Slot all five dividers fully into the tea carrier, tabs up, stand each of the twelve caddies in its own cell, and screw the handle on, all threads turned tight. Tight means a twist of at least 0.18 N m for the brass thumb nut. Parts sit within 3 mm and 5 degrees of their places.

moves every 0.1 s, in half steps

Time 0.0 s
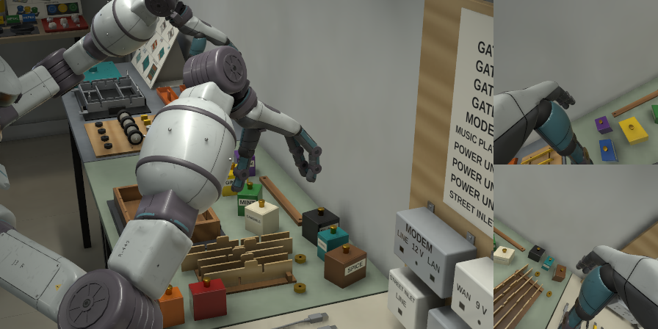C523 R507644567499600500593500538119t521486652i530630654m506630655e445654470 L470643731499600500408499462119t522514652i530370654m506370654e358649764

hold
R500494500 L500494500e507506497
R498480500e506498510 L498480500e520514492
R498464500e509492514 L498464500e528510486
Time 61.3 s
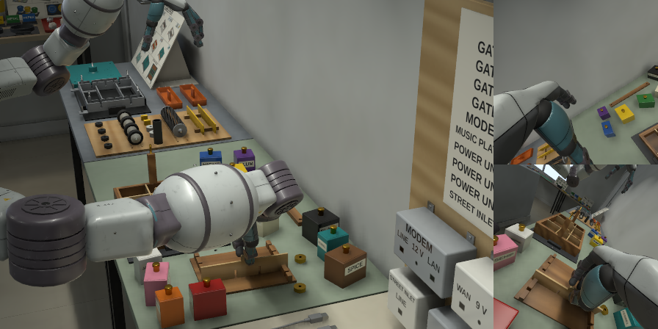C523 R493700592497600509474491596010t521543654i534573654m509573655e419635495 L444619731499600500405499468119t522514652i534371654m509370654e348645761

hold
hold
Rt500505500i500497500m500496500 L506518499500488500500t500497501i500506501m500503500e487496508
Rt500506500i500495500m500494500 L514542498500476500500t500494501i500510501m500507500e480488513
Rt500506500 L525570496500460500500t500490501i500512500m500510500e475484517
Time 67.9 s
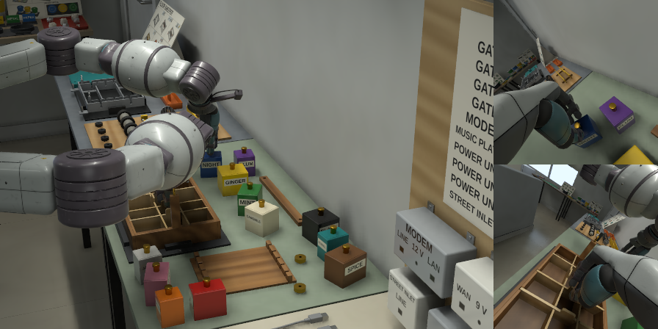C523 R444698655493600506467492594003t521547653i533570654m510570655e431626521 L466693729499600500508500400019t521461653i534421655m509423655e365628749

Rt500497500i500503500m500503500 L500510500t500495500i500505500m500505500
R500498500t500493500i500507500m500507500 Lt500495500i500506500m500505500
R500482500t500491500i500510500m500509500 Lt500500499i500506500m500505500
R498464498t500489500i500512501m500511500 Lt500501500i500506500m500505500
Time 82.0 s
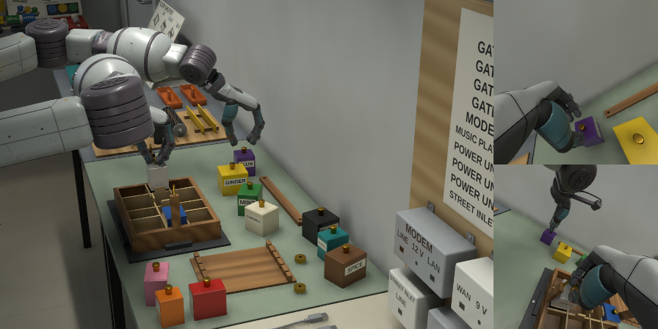C523 R435681680505600496599495509006t522544653i533573654m509568655e436611569 L489689731499600500407499463031t521468653i534416655m509416655e356624756

R500518498
R500512500
hold
hold
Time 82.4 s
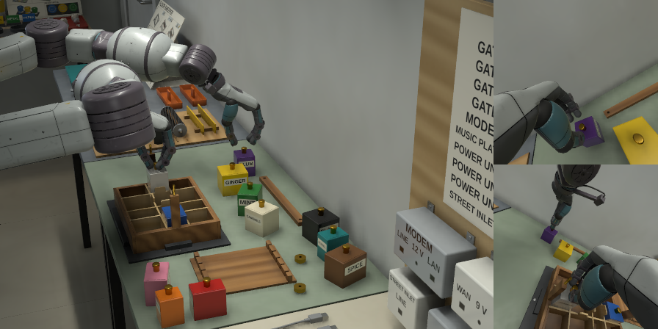C523 R435684680505600496599495509006t522544653i533573654m509568655e436613569 L489689731499600500407499463031t521468653i534416655m509416655e356624756

R500502500
R500512500e500500502
R500524500e502508500
R500532500e504514503
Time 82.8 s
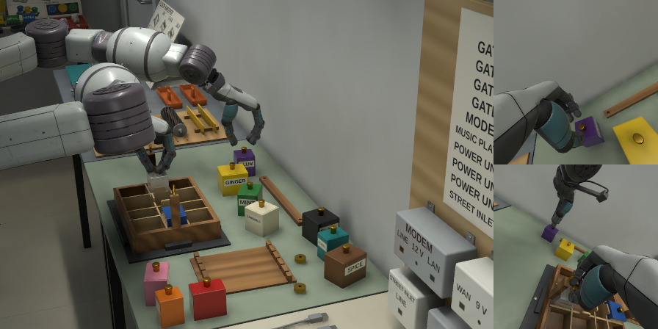C523 R435687680505600496599495509006t522544653i533573654m509568655e436614569 L489688731499600500407499463031t521468653i534416655m509416655e356624756

R500532500e501514504
R500524500
R500514500
R500508500
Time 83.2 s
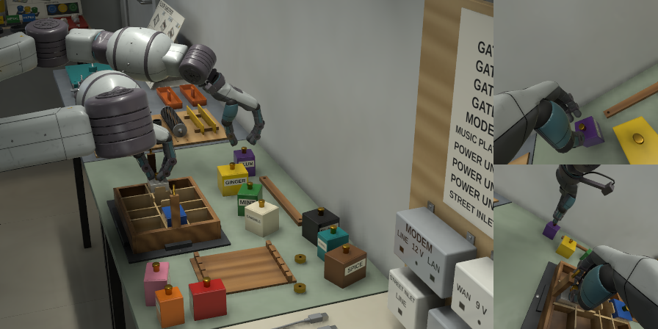C523 R435691680505600496599495509006t522544653i533573654m509568655e436616570 L489689731499600500407499463031t521468653i534416655m509416655e356624756

hold
Rt501506499
hold
Rt501505499 Lt500499500i500502500m500502500
Rt500501500i500499500m500499500 L502508498t500495500i500505500m500506500
Rt500499500i500501500m500501500 L502516498498500500500i500505500
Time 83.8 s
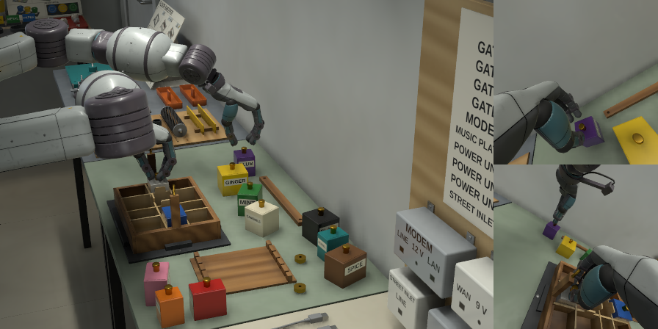C523 R435691680505600496599495509005t522545654i533573654m509568655e436616570 L489689731499600500407499463028t522467653i534418655m509418655e356624756

L502522498i500506500m500506500
Rt500498500i500501500m500501500 L502522498t500497500i500506500m500506500
Rt500498500i500501500m500502500 L503522496t500497500i500506500m500506500
R500502500t500495500i500503500m500504500 L502518498t500497501i500506500m500506500
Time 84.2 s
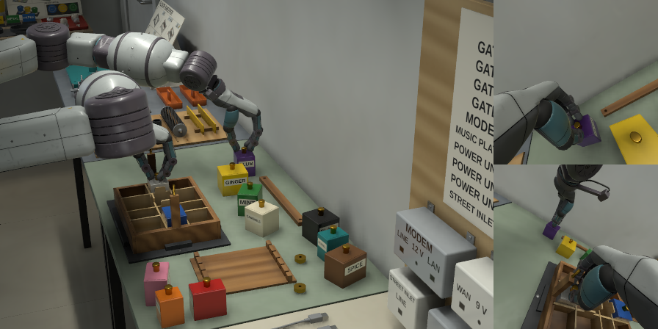C523 R435691680505600496599495509007t522544653i533574654m509569655e436617570 L489693730499600499407499463017t522462653i534424655m509425655e356627756

R500486500t500491500i500508500m500510500 L500510500t500496500i500506500m500506500
R505468497t500486500i500511500m500515499 L500504500t500496500i499506500m500506500
R528458478500498500500t500491500 Lt500494500i499506500m500501500
R555460454502494500500t500496500i500504500m500506500e498480429 Lt500499499i499502499m500502499
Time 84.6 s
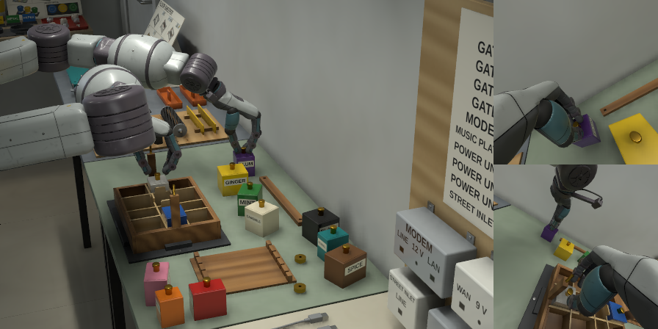C523 R436687679505600496599495510028t522534653i533583654m509581654e436614567 L490694730499600499407499463008t522459654i534431655m509431655e356627756

R579472435502492502500e496482402 Lt500495498i499502498m500503498
R590482425502490502500i500498500e494496394 Lt500494498i499503498e498496500
R592488423502490502500e491506396 Lt500495499i500502499
R594488425502490500500e487504399
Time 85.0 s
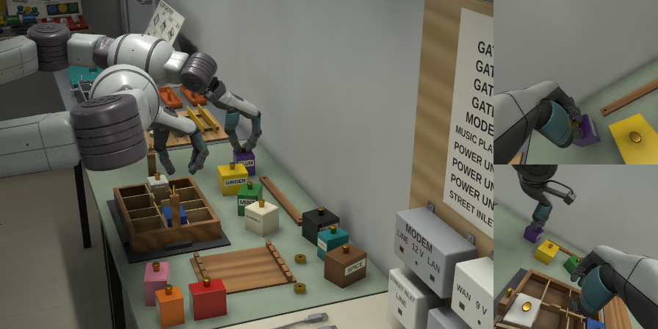C523 R456680663505600498598496517032t522532653i534584654m509584654e435612545 L490694730499600499407499463007t521458653i534431654m509431655e356627756

R592502423500490502500e486516407 Lt500495499
R594496425502490500500e482510416 L500498502
R594498425502490500500e481514422 L500482500i499503500
R592502423500490502500e480514428 L498458498500502500500
